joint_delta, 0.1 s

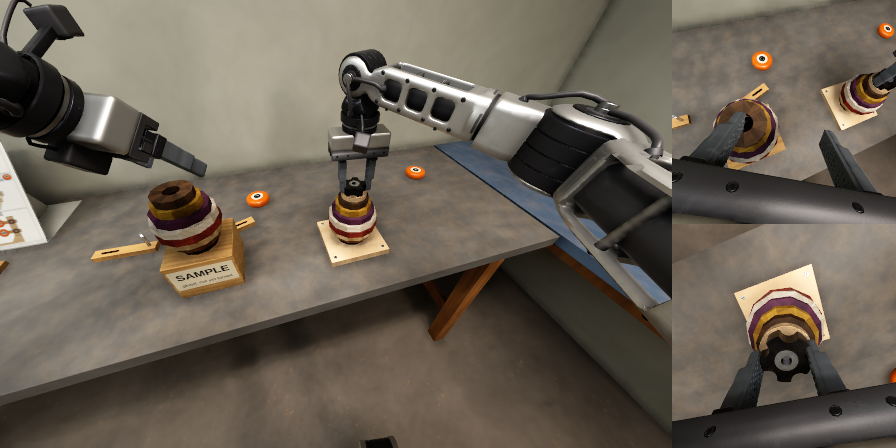R joints 90 17 -81 63 -94 98 -139, 552 -97 173, 0 0 -100, -9 100 0, 45. L joints 67 52 -34 126 -109 98 37, 451 196 297, 60 -23 -77, -36 -93 0, 82. Torso joints 404. Base. Head -6 43. Camera 122 -9 462, 73 -8 -68, -11 -99 0

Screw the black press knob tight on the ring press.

R490500519505484511766489 B500500500
